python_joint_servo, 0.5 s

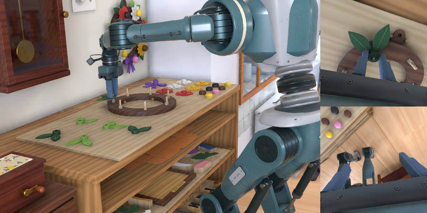R joints -12 133 26 127 -51 72 -135, 329 -255 273, 0 0 -100, 0 -100 0, 110. L joints 84 45 -96 68 -90 79 -129, 559 341 62, -1 0 -100, 47 -88 0, 25. Torso joints 337. Base. Camera -933 1121 492, 80 -54 -28, -57 -82 -4
right.servo_j([-0.215, 2.318, 0.448, 2.218, -0.887, 1.259, -2.351])
right.gripper.move(0.110)
left.servo_j([1.469, 0.793, -1.676, 1.183, -1.565, 1.385, -2.254])
left.gripper.move(0.025)
torso.move(0.337)
base.move(0.000, 0.000, 0.000)

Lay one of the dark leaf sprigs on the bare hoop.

right.servo_j([-0.216, 2.319, 0.448, 2.217, -0.887, 1.259, -2.351])
left.servo_j([1.436, 0.782, -1.680, 1.163, -1.574, 1.349, -2.261])
left.gripper.move(0.000)
